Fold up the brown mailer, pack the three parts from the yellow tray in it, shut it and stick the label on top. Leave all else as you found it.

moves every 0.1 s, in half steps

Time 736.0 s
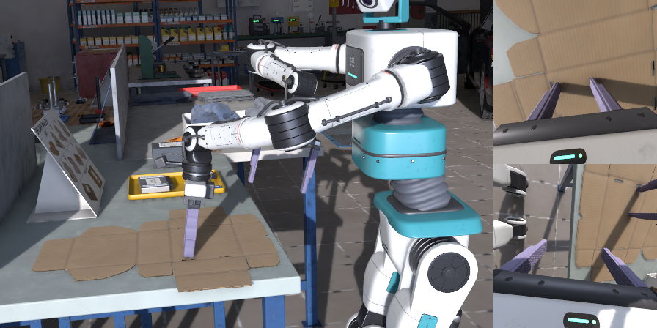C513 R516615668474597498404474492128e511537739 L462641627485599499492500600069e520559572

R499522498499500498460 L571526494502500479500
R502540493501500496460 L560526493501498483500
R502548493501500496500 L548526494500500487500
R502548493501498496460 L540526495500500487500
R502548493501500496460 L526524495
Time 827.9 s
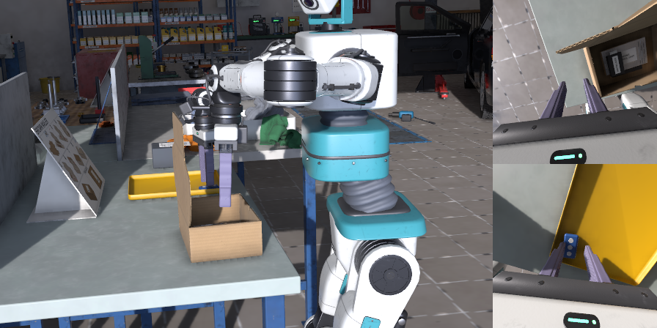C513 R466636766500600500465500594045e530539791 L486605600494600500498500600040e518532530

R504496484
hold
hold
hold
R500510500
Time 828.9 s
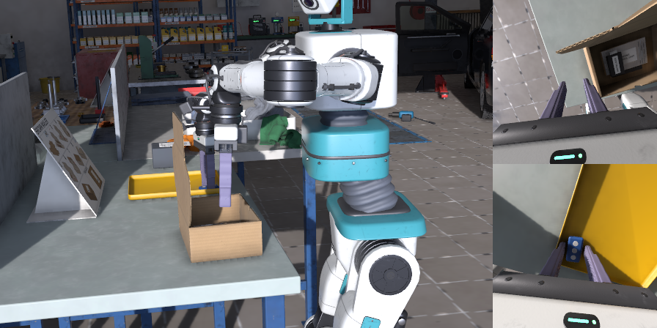C513 R467640764500600500465500594045e529540791 L486605600494600500498500600040e518532530

hold
R502500499500498500460
R500500500500498500460
R500500500500500500460
R500500500500500500460
R500500500500500500490
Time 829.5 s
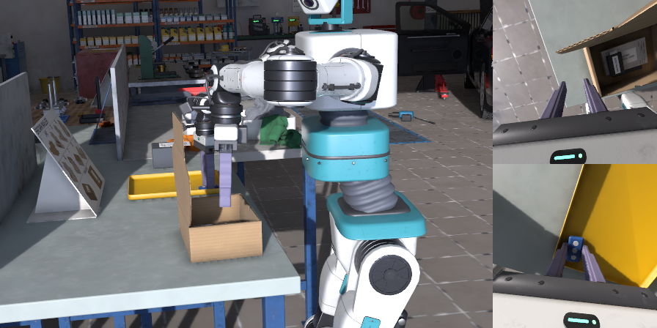C513 R467640764500600500464500593033e529540791 L486605600494600500498500600040e518532530

R500500500500500500490
R500498500500500500490
R500488500
R500474500
R500452500
R500438500
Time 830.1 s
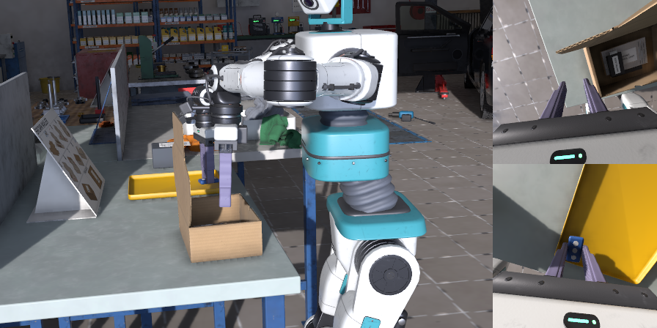C513 R467632764500600500464500593033e531539792 L486605600495600500498500600040e518532530

R500458500
R500486500
hold
hold
R500482471
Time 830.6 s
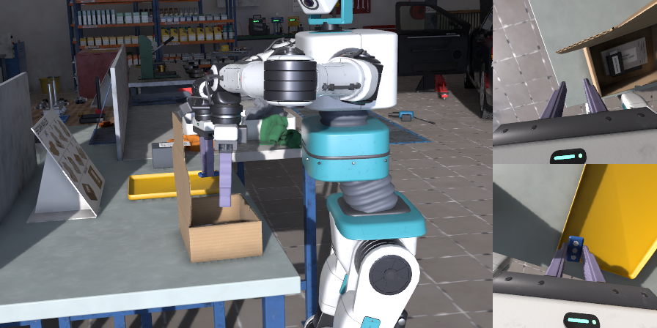C513 R467628763500600500464500593033e533539792 L486605600494600500498500600040e518532530

R502466441500502500500e484486494
R502466420500504500500e470484490
R504476407500504500500e463482488
R509482395500504500500e451482481
R512480384498506501500e437482470
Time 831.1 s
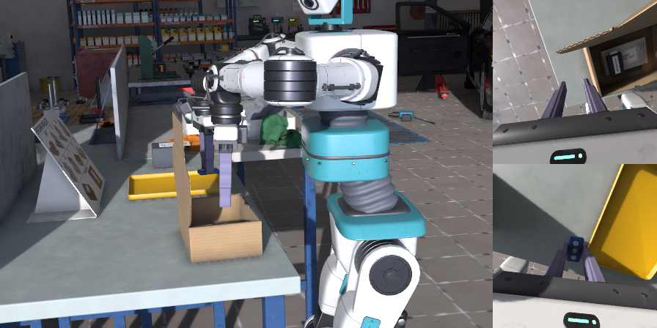C513 R469621738499600501468499595033e524534789 L486605600495600500497500600040e518533530

R514480371498506501500e426480461
R518480361498506499500e414478448
R521478356498508499500e408476433
R524478353498508501500e404476415
R524478355498506501500e409478402
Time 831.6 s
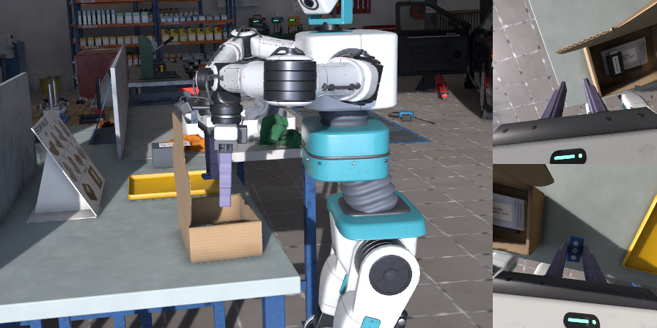C513 R475615700499600501474499597033e499528771 L486605600494600500497500600040e518532530

R524478360498506499500e420478396
R520478369498508499500e433482392
R516480377498506499500e446488395
R509486389498504499500e459494402
R504494401498504499500e469500409
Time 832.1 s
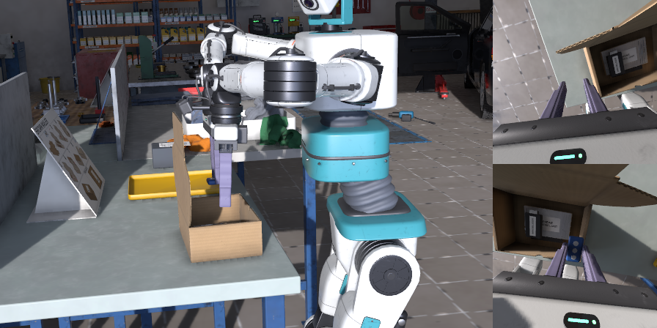C513 R480610666500600501479499598033e482523741 L486605600494600500497500600040e518533530

R498512415e476510419
R493528433
R496522464
hold
R498500501
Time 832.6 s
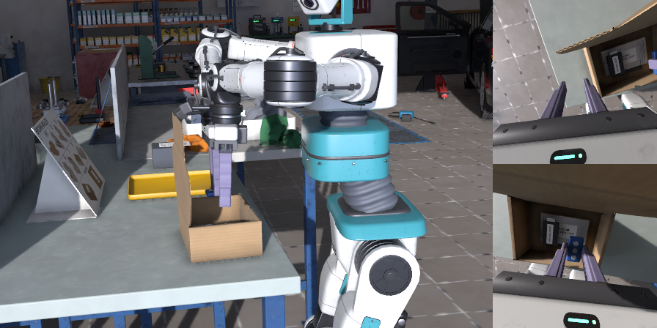C513 R479614655500600500480500598033e478526727 L486605600494600500498500600040e518533530

hold
R498506499
R491532496
R482560495
R484576496
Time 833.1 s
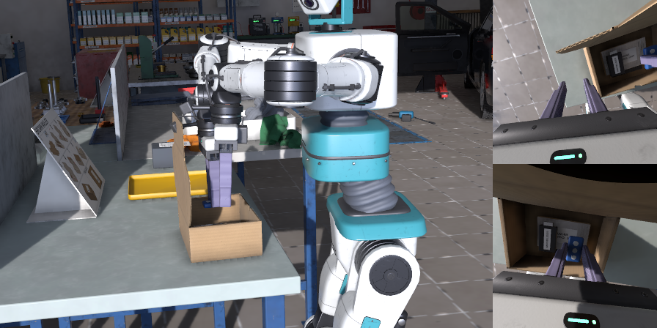C513 R476623654501600500480500598033e477531726 L486605600494600500497500600040e518533530

R491574496
R496556499e497528490
R498536501499502502513e499514496
R500516500e500508500
R500504500500500500500e500498500
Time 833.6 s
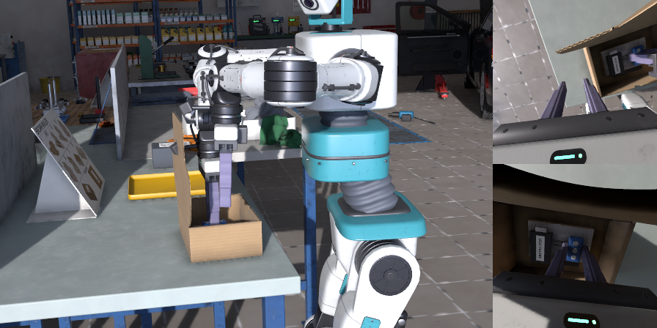C513 R476634654500600500480500598033e477538723 L486605600494600500497500600040e518533530

Re500496500
R500496500
R502476499 L501502504
R502450499 L503502510
R505426503 L502500508500502500500
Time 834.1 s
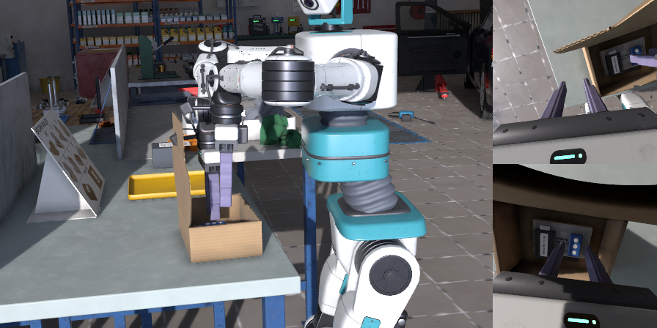C513 R476627654500600500480500598046e477535724 L486605601494600500498500600040e517533531

R510414505500498500500
R507426517500490500500
R503444530502480499494
R501450552502458499500e517466551
R502446570500436500500
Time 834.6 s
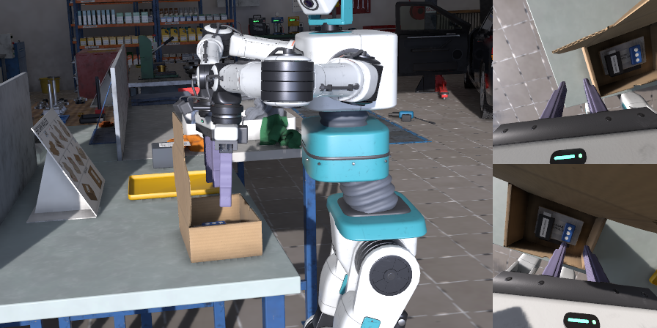C513 R477608663499600500457500590040e480524734 L486605601495600500498500600040e517533531

R502440591500420500500
R500436606500408500500
R498434615501402498500
R498436613503404497500e564494598
R494440600504414499500e560494576
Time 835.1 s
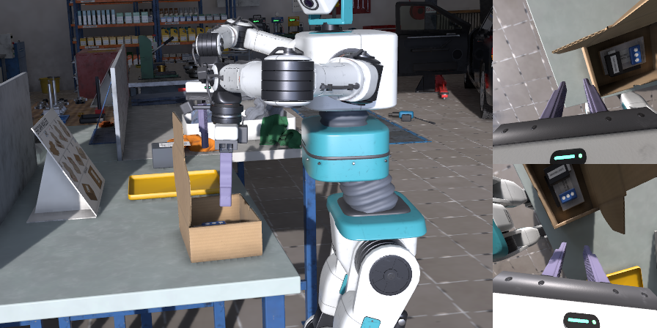C513 R476590692500600499403500525040e494521763 L486605601494600500498500600040e517533531

R491448582502428499500e549500554
R489470564502458499500e536506537
R491490546502486499500e526504526
R493498527
hold
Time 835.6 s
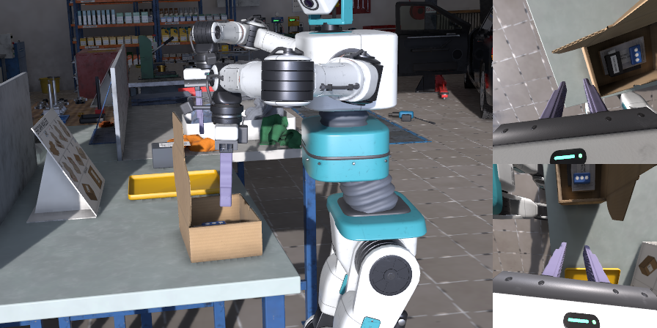C513 R474585705501600499400501499040e504522774 L486605601495600500498500600040e517533531

hold
R500502500502500499500
B498500501
B491500506
B478500516
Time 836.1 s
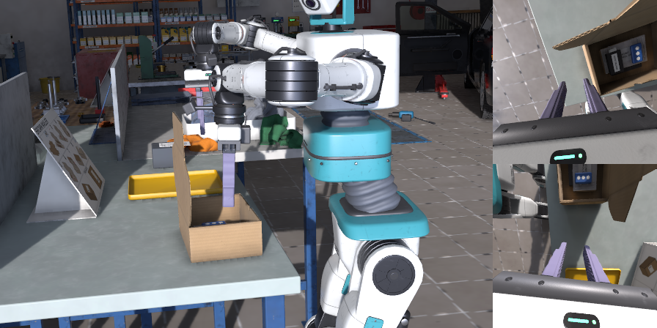C513 R476585704501600500400501498040e504522773 L489605600495600500497500600040e519533530

B463499528
R503496497 L506498498 B451498536
B445498539
B446498539
B453499535
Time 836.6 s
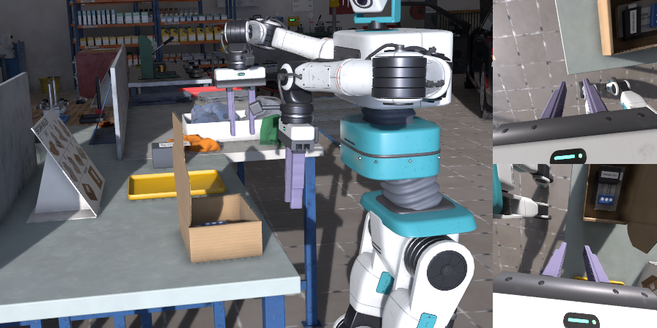C513 R498585692501600500401501484040e515522766 L525605592494600499483500599040e562533527

B463499528
R498502501 B477499517
hold
hold
hold
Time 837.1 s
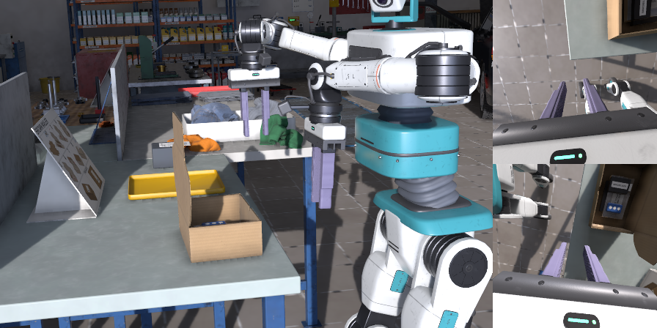C513 R504585690501600500402501480040e520522763 L536605591495600499479500598040e580533528

R500500500 L500500500
hold
hold
hold
L457482510500510500500
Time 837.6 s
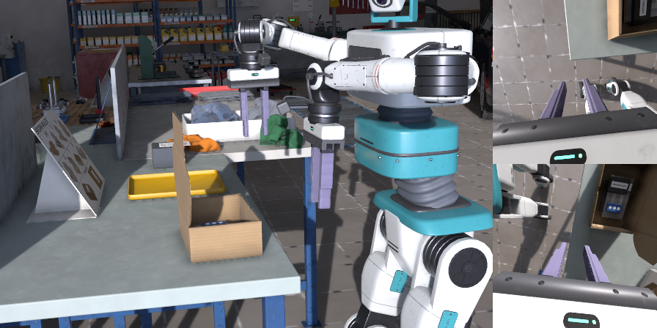C513 R504585690501600500402501480040e520522763 L535604591495600499480500598040e579533528

L417462522500526500500
L402456527499550498500
R491500498 L402456527499572496500
R453494489 L403456524497584497500e431480549
R410488478 L401458525498586499500e435480554
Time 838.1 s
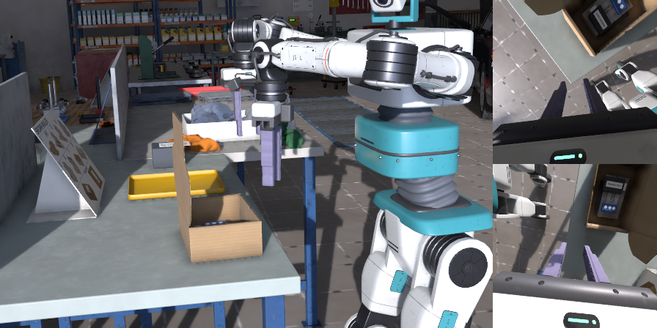C513 R497584688501600500402501480040e519522761 L508592598498600500539501592040e560528539

R391488476 L399458525500584500500e436482560
R388488474 L401458525499584498500
R388486474 L403458524498586499500
R386486475 L400462521498582501500
R391490476501502502500e473494422 L398472509498568501500
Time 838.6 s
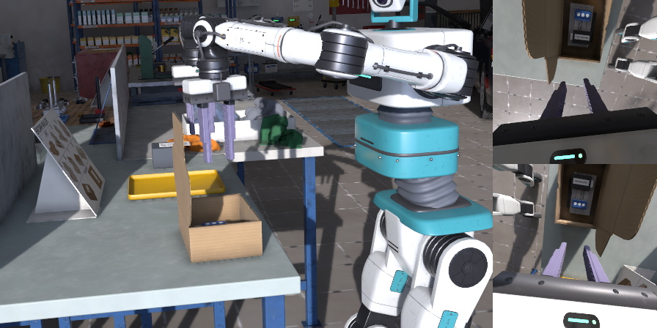C513 R470580682502600500402502480040e510521744 L483582603501600501590498544040e543524559

R397494476 L402486499498552501500
R418522476 L420522498499532502500
R441562478 L444560500
R466566485 L468566499
R488548493 L487548498
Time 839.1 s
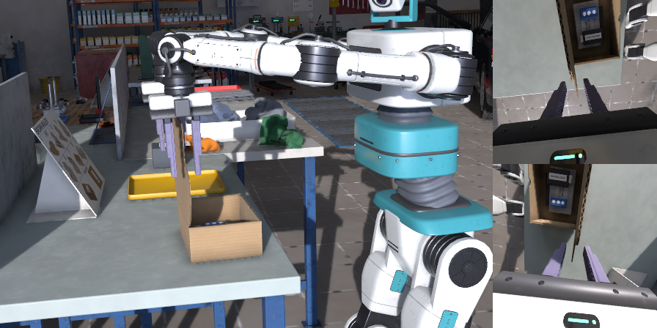C513 R450591676502600501402502481040e504527726 L465590604502600501598498519040e533529575

R499524498 L498524499
hold
hold
hold
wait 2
R499498502 L498500499
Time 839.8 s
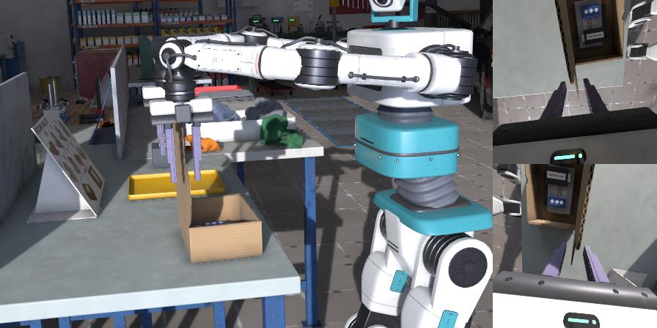C513 R451592676501600501402501481040e504528727 L465592604501600500598499520040e533531575

hold
hold
hold
R500500500500500500460 L501500502500500500460
hold
L500500500
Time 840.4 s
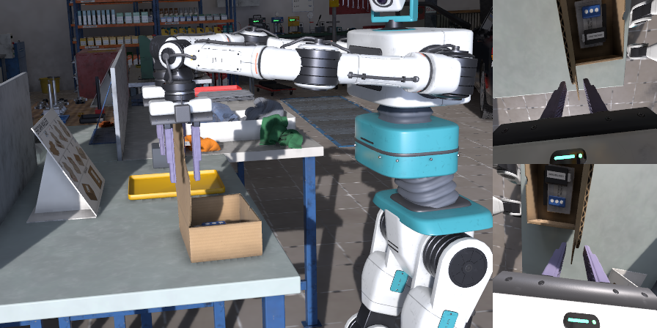C513 R450592676501600501402501481039e504528727 L465592604501600500598499520040e533531575

hold
hold
hold
hold
hold
R502502499500506500500 L500500500500494500500e502492499
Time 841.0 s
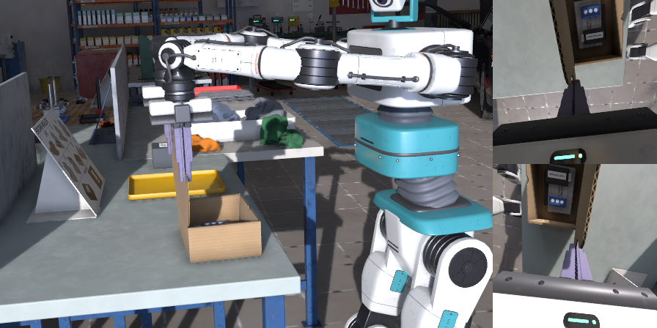C513 R451592676501600501402501481002e504528727 L465592604501600500598499519002e533531575

R507502502500520500500 L505500503500480500500
R513502502500538500500e504490515 L510500505498464501500
R517502501500554500500 L515500508498446501500
R520502498500566500500 L520500511500434500500
R523502493500576500500 L521500515500424500500
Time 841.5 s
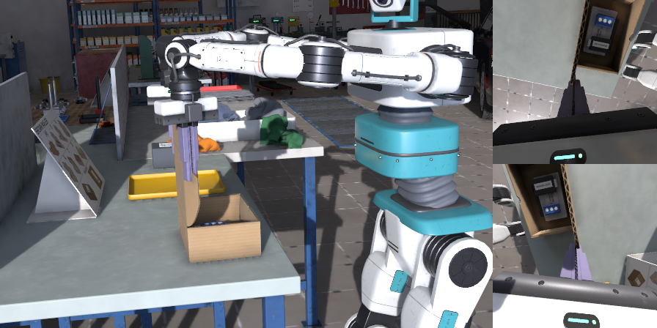C513 R454592676500600500402500520002e505526731 L468592605500600500583500556002e535530571

R524502491499582502500e504490513 L520500519501418502500e506490486
R523502487499586502500e505488511 L517502524501416502500e505488490
R525502484497586505500e506490513 L518502526502414506500e506494486
R528506481495586510500e509488522 L520504527501416512500e510492478
R530508483490580515500e511488532 L525508528503420518500e516490470
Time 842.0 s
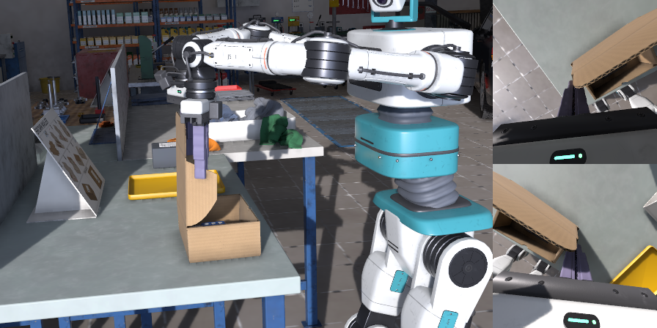C513 R461593673496600500439498580002e507523736 L473593611496600499526502597002e537528567

R533512484485572521500e514488540 L527512528505428526500e520490467
R536516487483562528500 L530516525505438532500
R540522493482550532500 L535522521506452536500
R541528498482534537500 L538528516505466540500
R543536504484518538500 L543536510502482541500
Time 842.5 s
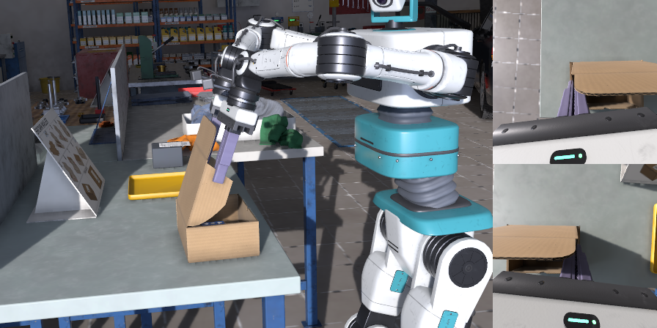C513 R472598670463592493495506600002e511521747 L482598618462592493468494594002e543526557

R544542508488506537500 L544540508499492538500
R538546510492500536500 L539546505496500537500
R530550510495498533500 L532548503493504533500e490532507
R524550510498496528500 L527548500491504528500
R519548509500494523500e487544485 L521546500492506521500
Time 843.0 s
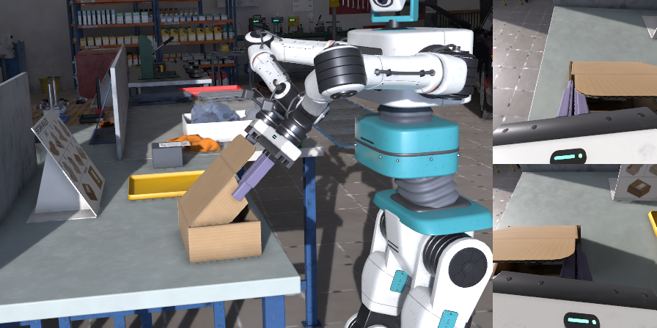C513 R481608672430570485491512599002e509532749 L491608619430570487471489595002e541534558

R515544508504494520500 L516542499492506517500
R510536505504494513520 L512534499493506510520
L506522498496504501500
hold
R498504501501500496500 L502510499
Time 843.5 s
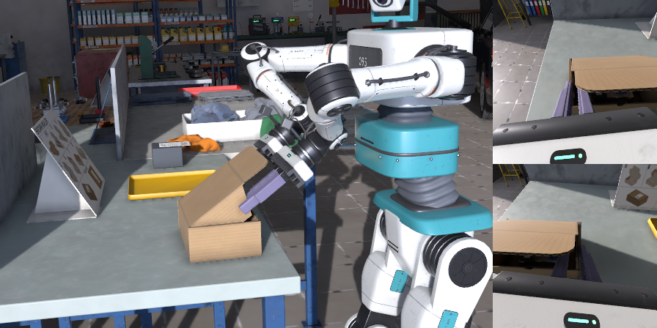C513 R483614672422561483486509599022e508539745 L493614620422561486476491597022e539541561

hold
hold
R505496503501502502500 L506494500499498502500
R519486507500508513500 L521484500498492513500
R529478514499514519500 L532478497497486518500
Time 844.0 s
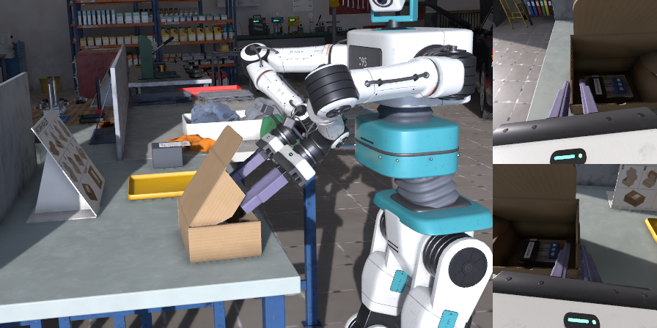C513 R485613673420558485488509599022e507541743 L495613619420558484474491596022e538542563

R528478525499520519500 L534478488497484518500e484524538
R513486538501524512500e494524471 L526484469496482509500e493514512
R490498559504526493500e507494523 L512498442502478491500e516494468
R470498567509514474500e527454584 L502508435511486480478e540474424
R459480554517482466500e556410629 L499508461525506480500e565468396
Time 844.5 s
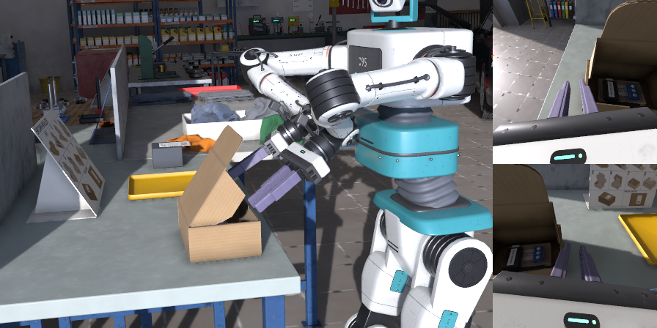C513 R485610686419559502506505600022e508541746 L501611609424559473459489591022e541543559

R459460537525454464500e586402637 L502506487537520483500e592466381
R459446524525442472500e598424623 L504502499544526485500e614470383
R456442519520440484500e598454599 L504504501546530485500e631488393
R456444515519438488500e579460564 L504504501544530485500e643508410
R461442501525440484500e539478526 L504504501544530485500e631518435
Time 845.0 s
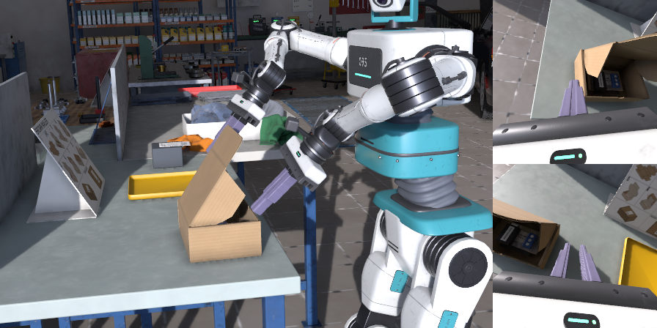C513 R473596693439577481456487589022e532523776 L502612607432572515476459588000e573538530

R463436488528444481538e506446486 L504504499544530485500
R474450483522454483500e491440469 L501502498536524487500
R485466486514472490500 L498498499523514493500
R493482492510482493500 L501500502515510496500
R493484492508484493500 L503502503513510494500
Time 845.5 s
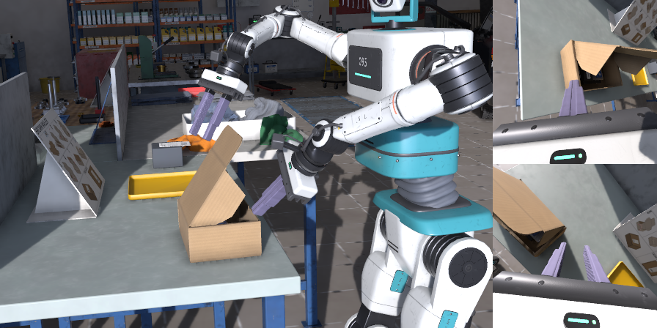C513 R467584690457587476426481564052e531513771 L502612607445569547488437577000e587535525

R495484489508484493500e485500486 L502502499513508494500
R495484489508484493500e483504486 L502504499511508495500
R493484490507484494500 L499502498512508497500
R493484490507484496500 L497500497512506497500
R494482487509484495500 L499502498513508496500
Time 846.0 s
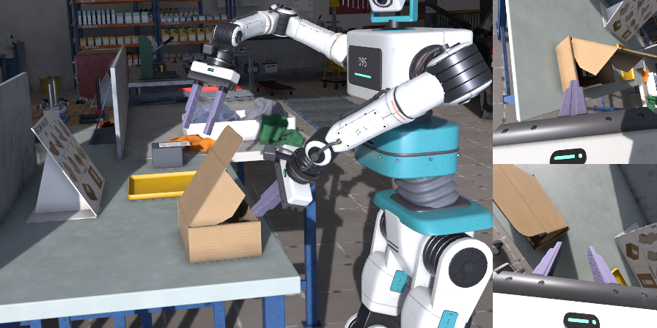C513 R465579687466591477416481550060e527512767 L502613606451565559490429570000e587533526

R494476479512478490500 L502502499519514492500
R493472469517468487500 L504502499524518491500
R493472462519464486500 L504502499529518492500
R495472456521460486500 L502502501533520490500
R502476437526448482500e454480384 L502502501540528486500
